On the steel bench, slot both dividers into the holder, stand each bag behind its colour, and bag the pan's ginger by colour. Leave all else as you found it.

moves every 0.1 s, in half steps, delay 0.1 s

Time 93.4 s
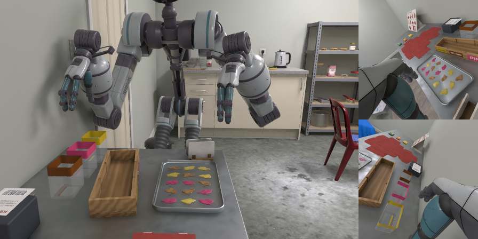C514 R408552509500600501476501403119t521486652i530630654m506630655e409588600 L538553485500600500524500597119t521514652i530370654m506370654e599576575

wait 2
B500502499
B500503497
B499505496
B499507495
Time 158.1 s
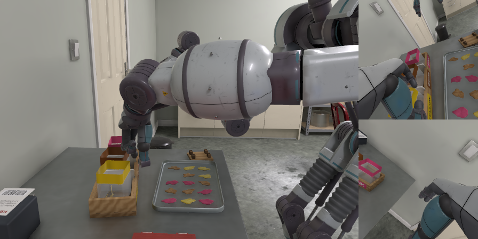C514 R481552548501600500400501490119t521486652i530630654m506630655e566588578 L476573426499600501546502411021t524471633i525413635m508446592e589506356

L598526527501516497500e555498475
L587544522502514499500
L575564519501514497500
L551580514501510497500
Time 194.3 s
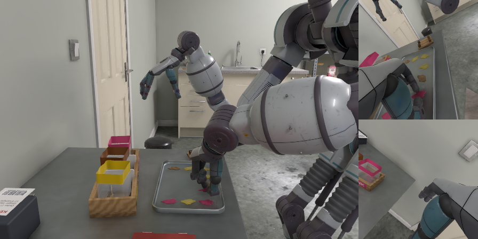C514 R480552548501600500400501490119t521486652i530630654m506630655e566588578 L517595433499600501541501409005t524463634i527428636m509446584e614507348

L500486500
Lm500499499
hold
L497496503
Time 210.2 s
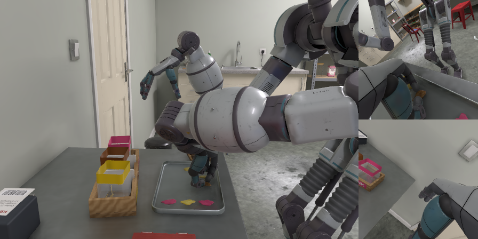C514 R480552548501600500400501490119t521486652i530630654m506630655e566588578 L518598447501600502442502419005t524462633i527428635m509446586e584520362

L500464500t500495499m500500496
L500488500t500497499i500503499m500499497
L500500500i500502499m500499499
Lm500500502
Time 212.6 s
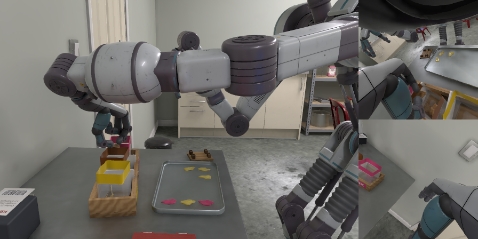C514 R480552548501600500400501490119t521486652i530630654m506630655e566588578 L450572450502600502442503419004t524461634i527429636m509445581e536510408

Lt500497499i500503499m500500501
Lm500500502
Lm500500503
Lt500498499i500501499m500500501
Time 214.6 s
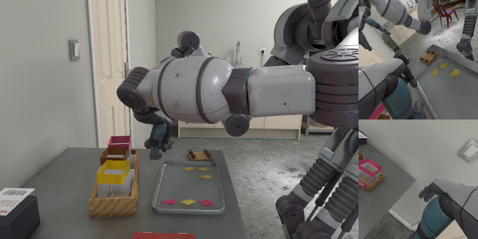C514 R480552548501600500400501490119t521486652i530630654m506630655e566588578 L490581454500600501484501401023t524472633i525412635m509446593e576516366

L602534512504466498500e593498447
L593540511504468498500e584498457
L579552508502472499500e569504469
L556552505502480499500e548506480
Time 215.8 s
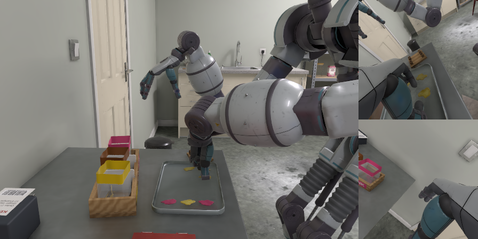C514 R481552548501600500400501490119t521486652i530630654m506630655e566588578 L517597457500600502514502401021t524471634i525413635m509446593e597517355

L520524507500508500500i501505500
L510518504i501505500
Lt500498500i501505500
Lt500498500i500505500
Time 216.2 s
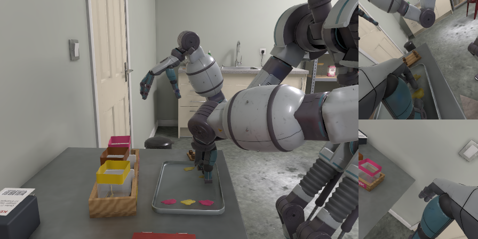C514 R481552548501600500400501490119t521486652i530630654m506630655e566588578 L520601458500600502510502401014t524467634i526419635m509446593e597519356

Lt500497500i500505500
Lt500497500i500505500
Lt500497500i501505500
Lt500501499i500501499
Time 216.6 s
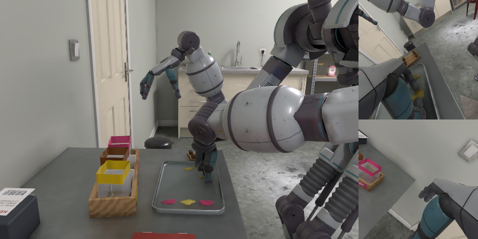C514 R481552548501600500400501490119t521486652i530630654m506630655e566588578 L519601458500600502510502401008t524464634i526425636m509446593e597519356

Lt500498498i500502498m500500498
Lt500496498i500503498m500501496
hold
Lt500498500m500500496
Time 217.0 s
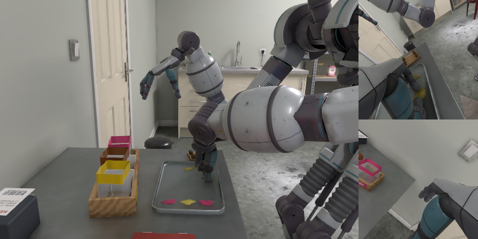C514 R480552548501600500400501490119t521486652i530630654m506630655e566588578 L519601458500600502510502401005t524463633i527427634m509447590e597519356

L500492500i500502500m500500496
L500480500
L500460500t500499500m500499498
L500448500t500498500i500500501m500499507
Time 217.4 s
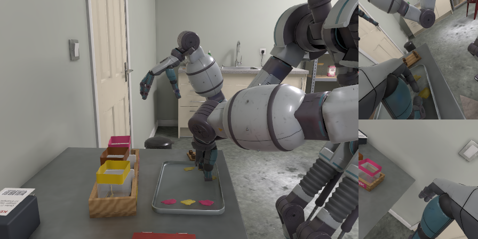C514 R480552548501600500400501490119t521486652i530630654m506630655e566588578 L519598458499600502510502401003t524461633i527429634m509447586e597518355

L499464498t500495500i500503501
L500488500t500495501i500504501
L500500500t500495500i501504500
Lt500496500i501504500
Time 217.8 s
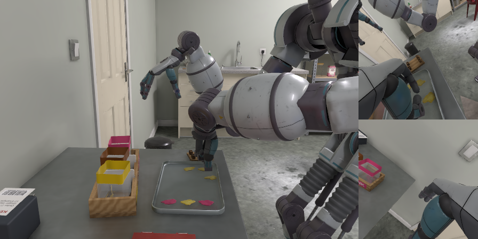C514 R481552548501600500400501490119t521486652i530630654m506630655e566588578 L520592458499600502510502401000t524456633i527432635m509446593e598516354

Lt500496500i500503500
Lt500496500
L502502499t500501500i499495500
L506510493500504500500t500505500i499491500
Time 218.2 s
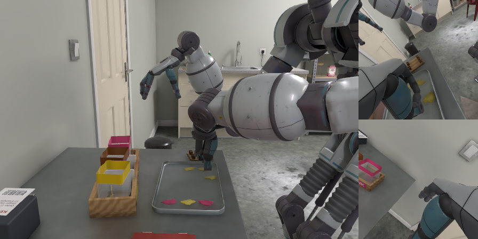C514 R481552548501600500400501490119t521486652i530630654m506630655e566588578 L520592458500600502510502401000t524452633i528433636m509446593e598516354

L511518489500508500500t500509500i499489500
L510520492500508500500t500511501i499489500
L507518495500506500500t500511500i499489499
Lt500509501i499492500
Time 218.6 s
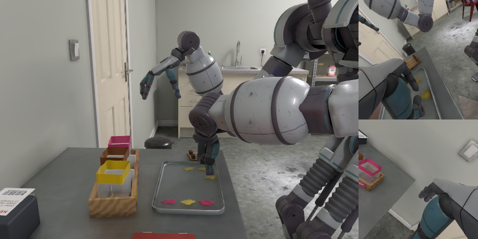C514 R481552548501600500400501490119t521486652i530630654m506630655e566588578 L521596456499600502506502400009t524463634i526421635m509446593e599517354

L500504500t500505500
hold
hold
L510510502
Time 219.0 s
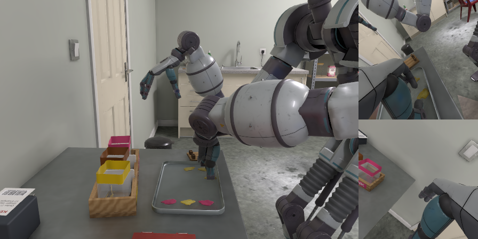C514 R480552548501600500400501490119t521486652i530630654m506630655e566588578 L521597456500600502505502400019t524469634i526415635m509446593e599517355

L519520505
L517524504
L510520502
L505514502
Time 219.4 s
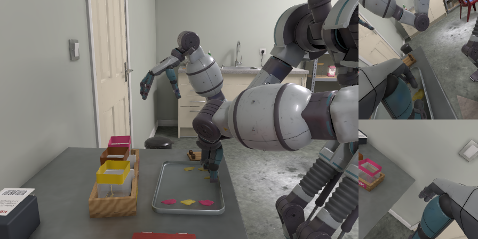C514 R481552548501600500400501490119t521486652i530630654m506630655e566588578 L524600457500600502505502400019t524469634i526415635m509446593e600519354

hold
L500502500
hold
hold
L500504500i499499500
L500506500t500500499
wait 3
L499502498t500497501i500502501
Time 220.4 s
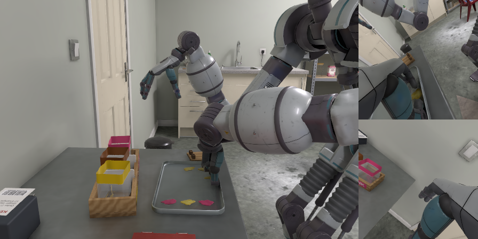C514 R481552548501600500400501490119t521486652i530630654m506630655e566588578 L525602457500600502505503400018t524469632i525415634m509446593e600519355

L499500498t500496501i500504501
hold
L500502500t500497500i501505500
Li501505500
Lt500498500i501505500
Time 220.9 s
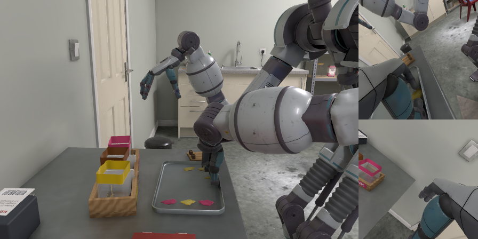C514 R481552548501600500400501490119t521486652i530630654m506630655e566588578 L525602457500600502505502400010t524465633i526421635m509446593e600519354

Lt500498500i500504500
Lt500502500i499500500
Lt500500499i500501499m500500499
L500500500t500498499i500502499m500501496
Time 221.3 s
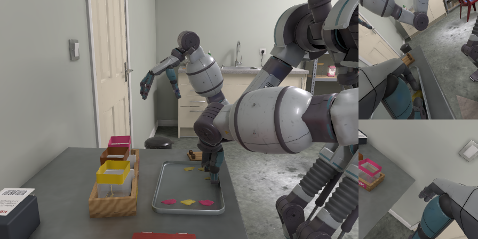C514 R481552548501600500400501490119t521486652i530630654m506630655e566588578 L525602457500600502505502400009t524465633i526424635m509446593e600519355

L500492500t500497499i500503499
L500480500m500500496
L500460500t500497499i500503499m500500496
L500448500m500500496
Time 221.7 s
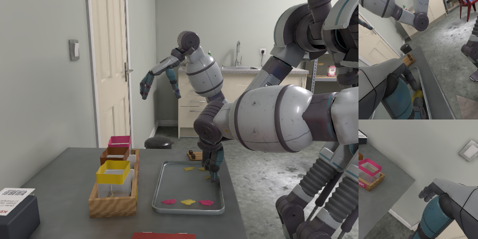C514 R480552548501600500400501490119t521486652i530630654m506630655e566588578 L525597457500600502505502400008t524464633i527424635m509446587e601518354

L500462500i500503499m500500496e498482496
Lt500497499m500500496
hold
Li500503499m500499498
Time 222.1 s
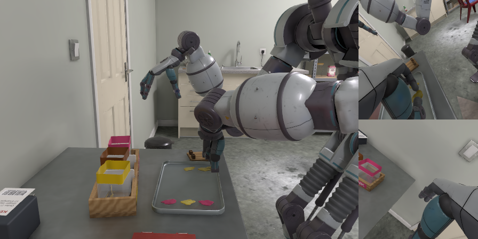C514 R481552548501600500400501490119t521486652i530630654m506630655e566588578 L525592457500600502505502400007t524463633i527425635m509446582e601515353

hold
hold
L476482488
L449466476
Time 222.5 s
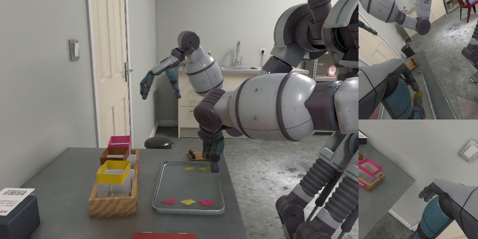C514 R481552548501600500400501490119t521486652i530630654m506630655e566588578 L523591456500600502505502400007t524463633i527425635m509445581e600515353

L424462462
L412470454t501496499i501503499e460494514
L405472453e455492516
L404470451
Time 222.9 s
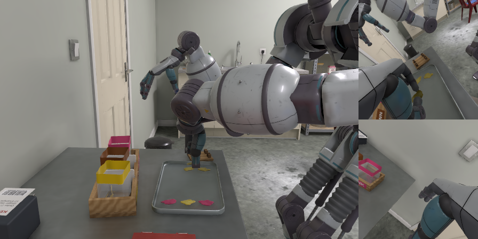C514 R480552548501600500400501490119t521486652i530630654m506630655e566588578 L502583446500600503505503400007t524463633i527426635m509445581e593514356

L404470451
L405470453
L405470453e443496530
L404472451e439488532
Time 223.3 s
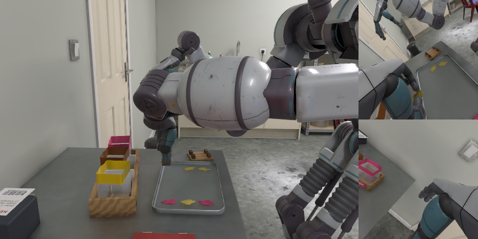C514 R481552548501600500400501490119t521486652i530630654m506630655e566588578 L484577437500600503505503400006t524462633i527426635m509445581e582514362

L404472451
L405472453
L405474453
L410484455
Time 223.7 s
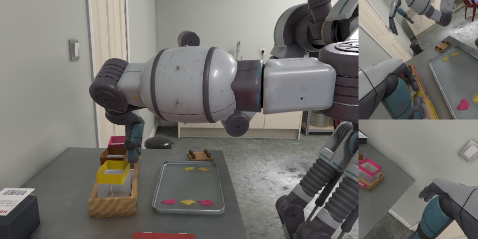C514 R481552548501600500400501490119t521486652i530630654m506630655e566588578 L461570425500600504505504400006t524462633i527426635m509445581e568513371

L440504471e451492538
L473520487496500500500e478498520
L493518494e494502507
hold
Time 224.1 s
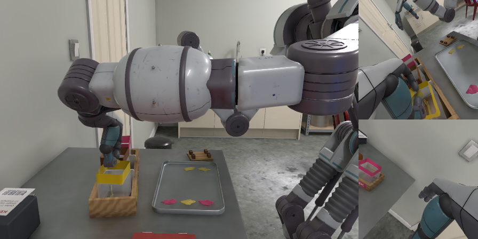C514 R480552548501600500400501490119t521486652i530630654m506630655e566588578 L456573422501600502505502400006t524462633i527426635m509445581e561513377

hold
hold
hold
hold
Lt500498500i500502500
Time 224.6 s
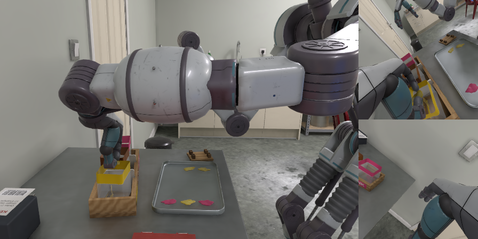C514 R480552548501600500400501490119t521486652i530630654m506630655e566588578 L456573422500600502505502400006t524462633i527426635m509445581e561513376

L500498500t501500500i500501500
L500496500t500501500i500499500
L500496500
L500496500t500502500i500498500
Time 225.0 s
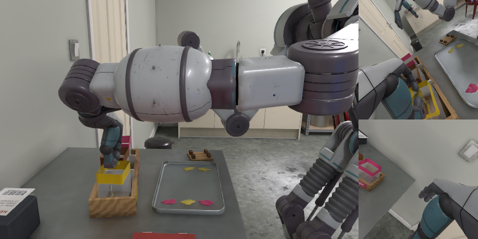C514 R480552548501600500400501490119t521486652i530630654m506630655e566588578 L456572422500600502505502400007t525463633i527425635m509445581e561512376

L503494501t500504500i499493500m500501505
L520496502500496500500t499507500i498490500m500500507
L542502502498490501500t499508501i498490500m500500508
L565510499498484501500t500504500m500500506
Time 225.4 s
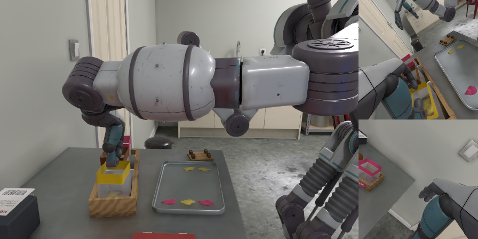C514 R480552548501600500400501490119t521486652i530630654m506630655e566588578 L461572422500600501510501400021t524471634i525414635m509446589e566512372

L579512502498480501500t500501500m500500504e583494438
L588524503497476499500e588492440
L586536503499476498500m500500501e587498449
L572554503499476498500e575504461
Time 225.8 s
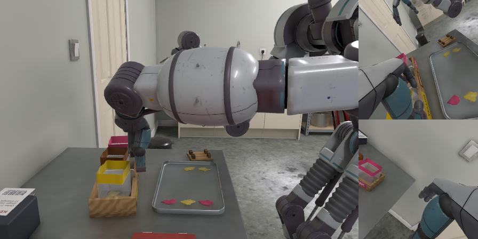C514 R481551548501600500400501490119t521486652i530630654m506630655e566588577 L477577423500600498525498403021t524471633i525413635m509446592e584511360

L559570502499478498500e558510474
L538576502500486500500e536516487
L520568501500494500500
L509554501500498500500
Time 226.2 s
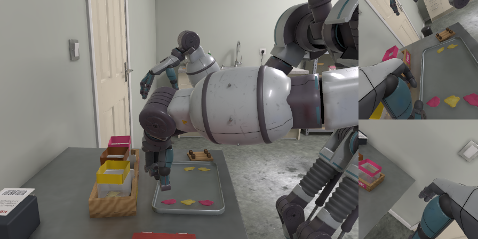C514 R481552548501600500400501490119t521486652i530630654m506630655e566588578 L486592423501600498535497406021t524471633i525413635m509446592e592514356

L502532499
L500512500
hold
hold
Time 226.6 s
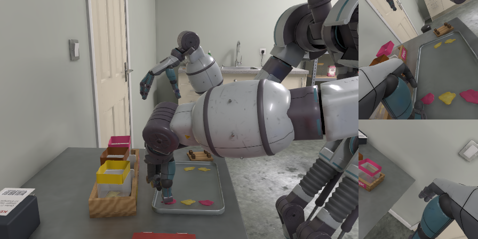C514 R481552548501600500400501490119t521486652i530630654m506630655e566588578 L487596423501600498536498407021t524471633i525413635m509446592e592516357

hold
L511516511
L523528519
L519530516
L508518508
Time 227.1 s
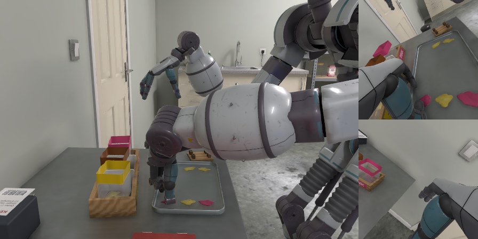C514 R480552548501600500400501490119t521486652i530630654m506630655e566588578 L489600425501600497536497407021t524471633i525413635m509446592e593517357

L501510513
L502508525
L502508532
L502506532
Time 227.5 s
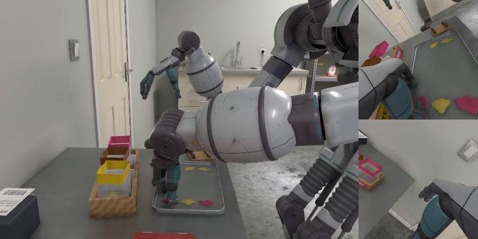C514 R481552548501600500400501490119t521486652i530630654m506630655e566588578 L490601429500600497536497407020t524470633i525414634m509446592e592518358

L501498519i500499501e492494501
L501488502502498499500t501501501
L496480463505492502500
L493476436509490505500
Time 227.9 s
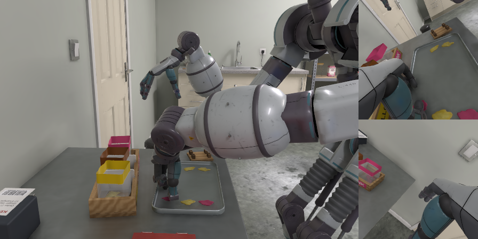C514 R480552548501600500400501490119t521486652i530630654m506630655e566588578 L490600432501600498537498407021t524471633i525413635m509446592e593517357

L496486448508492503500
hold
hold
hold
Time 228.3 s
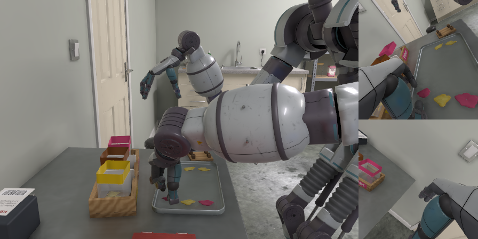C514 R481552547501600500400501490119t521486652i530630654m506630655e566588577 L489597423499600502541503409021t525471633i525413635m509446592e597516355

hold
hold
hold
L502500499
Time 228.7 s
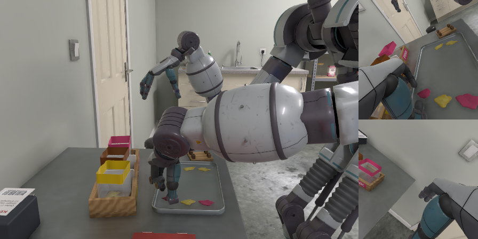C514 R481552548501600500400501490119t521486652i530630654m506630655e566588578 L489597423499600502541502409021t525471633i525413635m509446592e597516355

hold
hold
hold
L509510505t499496500i500504500
L516522513t499495500i500505500
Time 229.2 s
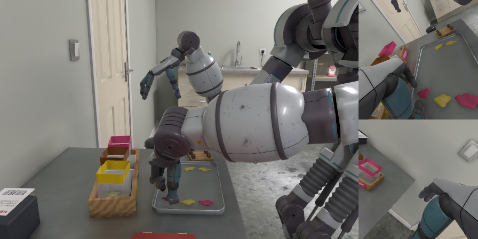C514 R480552548501600500400501490119t521486652i530630654m506630655e566588578 L490598424499600502541502409020t524470633i525414635m509446592e597516355

L515524511i501505500
L507518506t500497500i500505500
L503510501i500505500
Lt500498500i500505500
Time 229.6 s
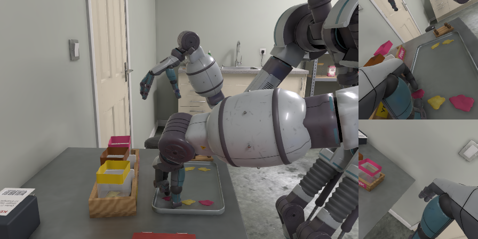C514 R481552548501600500400501490119t521486652i530630654m506630655e566588578 L492601425499600502541503409012t524466633i526420635m509446592e598518355

Lt500497500i500505500
Lt500497500i500505500
Lt500497500i500504500
Lt500500499i500501500
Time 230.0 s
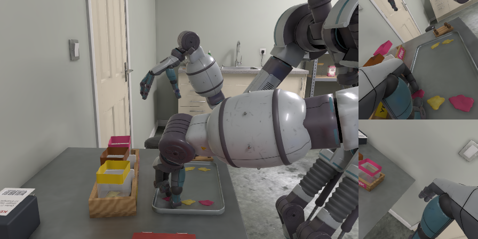C514 R481552548501600500400501490119t521486652i530630654m506630655e566588578 L492601425499600502541503409007t524463634i527425635m509446592e598518355

Lt501498498i501502498m500500498
Lm500501496
Lt500496499i500503499
L500500500m500500496
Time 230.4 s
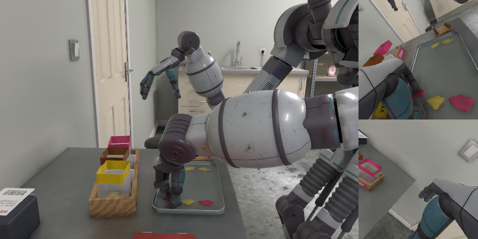C514 R481552548501600500400501490119t521486652i530630654m506630655e566588578 L492601425499600502541502409006t524463632i527426634m509447589e598518355

L500494500m500500496
L500482500i500503499m500500496
L500460500m500500496
L500446500t500499500i500502500m500499498e501474493
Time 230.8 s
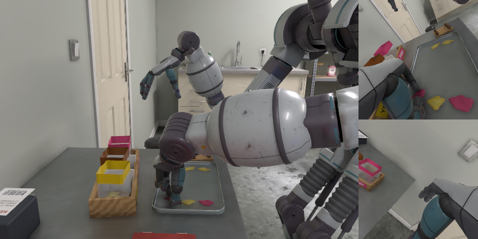C514 R480552548501600500400501490119t521486652i530630654m506630655e566588578 L492597425499600502541502409005t524462633i527427635m509446584e599516354

L500462500m500499500
L498486501t500498500i500502500
Lt501497499m500500502
hold
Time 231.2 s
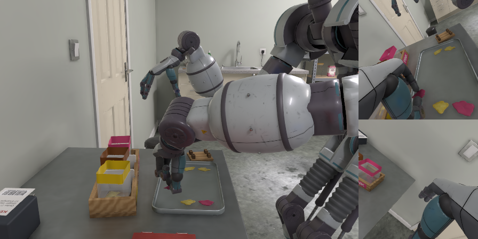C514 R481552548501600500400501490119t521486652i530630654m506630655e566588578 L492592425499600502541502409005t524462633i527427635m509445584e599514353

Li501503499
hold
hold
hold
